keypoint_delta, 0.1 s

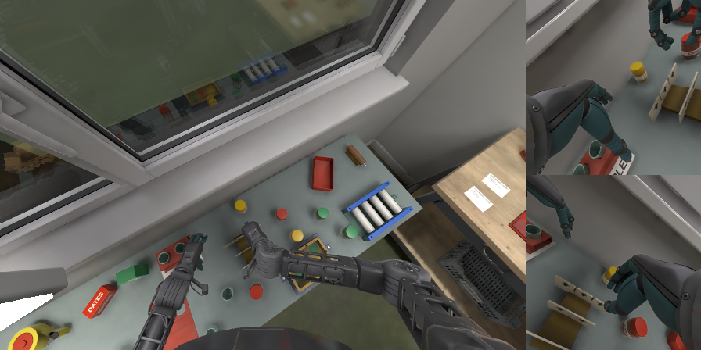R -47 801 48, 0 100 -1, -51 1 86, 23, tips 15 27 124, 24 65 126, 7 65 125, -10 40 66. L -241 822 -15, 0 100 0, 0 0 -100, 96, tips 15 12 123, 21 -106 124, 4 -106 125, -13 -107 122. Base. Head 0 69. Camera 1774, 0 93 36, 100 0 0

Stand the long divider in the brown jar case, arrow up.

R461532509498500504502500496t500501500i500500499m499500500r501500500 L500500500 B500500500
